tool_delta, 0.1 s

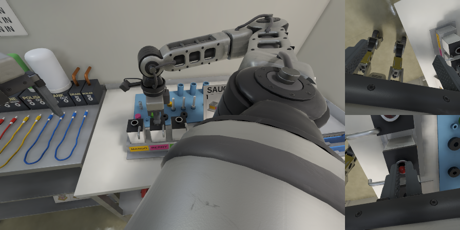R -54 371 343, 0 100 0, -13 0 99, 11. L -272 206 162, 0 100 0, 49 0 87, 110. Base. Head -61 46. Camera 541, 0 72 70, 100 0 0

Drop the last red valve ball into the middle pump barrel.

R500500500500500500497 L500500500
